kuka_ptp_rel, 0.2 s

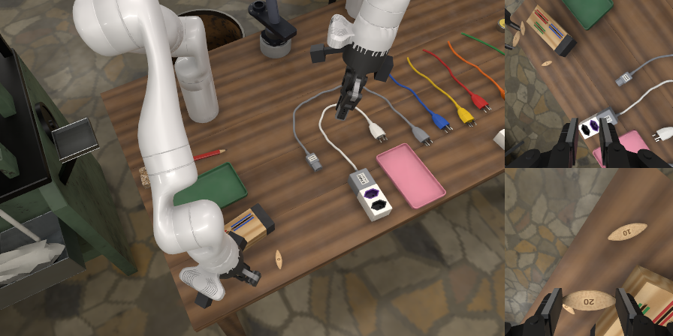R joints -39 44 -14 85 0 53 -40, 536 -554 941, 5 15 -99, -93 -36 -11, 55. L joints 58 41 22 50 -26 77 100, 461 -205 1157, 4 -30 -95, -64 72 -25, 22. Camera 778 -645 1819, -42 27 -87, 62 78 -5

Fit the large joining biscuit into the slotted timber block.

R: PTP_REL {A1 -5.53, A2 -0.43, A3 -1.96, A4 0.43, A5 -7.20, A6 1.34, A7 -1.20}
R: GRIP(47.4)
L: PTP_REL {A1 1.16, A2 1.60, A3 0.49, A4 1.27, A5 -4.37, A6 -6.41, A7 -10.67}
